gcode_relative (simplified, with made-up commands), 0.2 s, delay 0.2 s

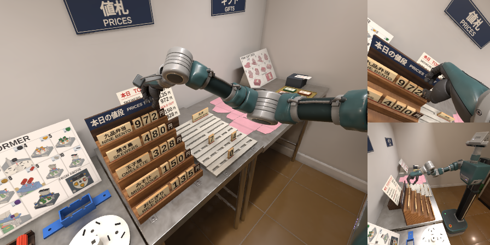R 674 51 260, 34 1 -94, 94 -1 34, 18, tips 15 31 124, 24 63 125, 6 63 125, -10 40 65, -22 40 59. Base. Camera 152 292 519, 68 -49 -54, -63 -77 -9

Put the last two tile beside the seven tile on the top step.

G91 G1 X-40.6 Y14.8 Z17.9 A0.0 B0.0 C0.0 S48.5
M100 (thumb) -0.1 -11.0 0.0
M100 (index) 0.0 11.2 0.3
M100 (middle) 0.0 11.1 0.3
